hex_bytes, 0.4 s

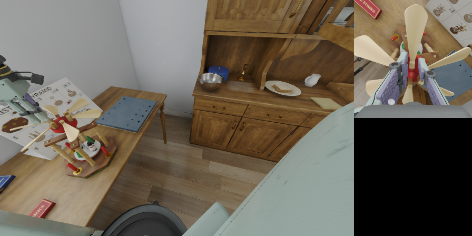R -500 287 320, -2 100 1, -46 -2 89, 20. Base. Head -35 43. Camera 596, 0 68 73, 100 0 0

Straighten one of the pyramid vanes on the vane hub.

8027FE876800800800D59800800800800800
